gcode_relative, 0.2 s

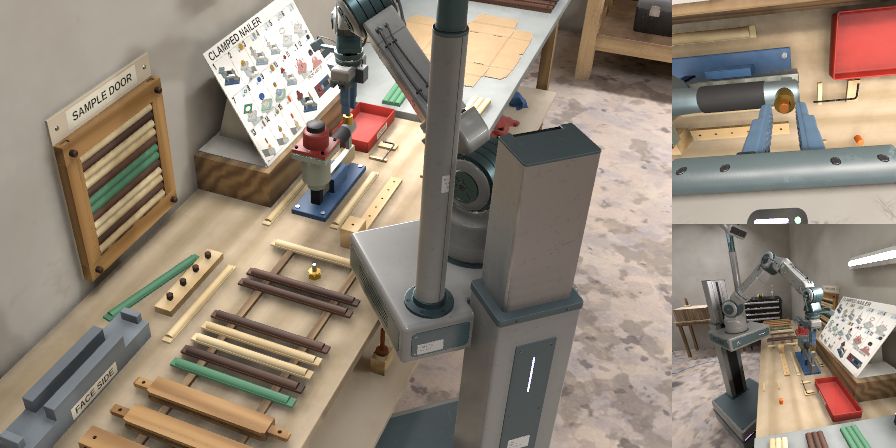R 627 67 183, 0 0 -100, 74 -67 0, 24. Base. Camera -1114 654 1179, 77 -24 -59, -31 -95 -1

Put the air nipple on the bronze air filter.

G91 G1 X-35.2 Y-1.7 Z7.0 A0.0 B-0.1 C-4.8 S47.8
